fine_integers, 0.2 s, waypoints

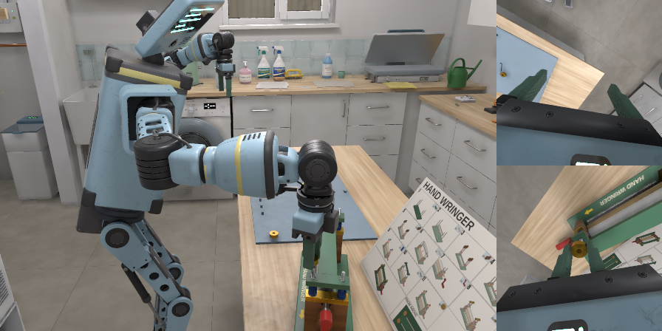R 273 -744 208, 0 0 -100, 73 68 1, 27. L 388 304 335, 0 0 -100, 0 100 0, 110. Base. Camera -57 -1338 689, 29 88 -38, 95 -32 -1
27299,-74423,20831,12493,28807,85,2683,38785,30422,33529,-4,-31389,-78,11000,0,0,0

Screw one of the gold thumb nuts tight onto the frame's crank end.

27734,-74503,20084,12501,28807,87,0,38769,30392,33536,12,-31432,-4,11000,-29,-22,2
